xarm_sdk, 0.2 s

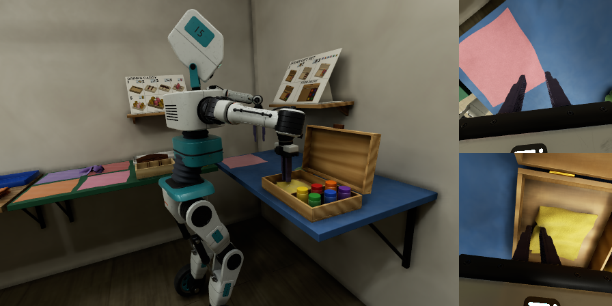R 346 -308 839, 0 0 -100, -20 -98 0, 18. L 551 149 939, 0 0 -100, 85 -52 0, 43. Base. Camera -401 -1083 1234, 49 84 -23, 85 -51 -8
right.set_servo_cartesian([346.4, -308.0, 839.3, 179.8, 0.0, -11.4])
right.set_gripper_position(122)
left.set_servo_cartesian([550.6, 148.9, 939.4, -179.9, 0.1, 58.6])
left.set_gripper_position(286)
base.move(0.0, 0.0, 0.0)

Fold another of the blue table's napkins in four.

right.set_servo_cartesian([346.8, -306.1, 856.1, 179.8, 0.0, -11.4])
left.set_servo_cartesian([550.5, 149.0, 939.4, -179.9, 0.1, 58.6])
base.move(-0.1, 0.0, 0.0)
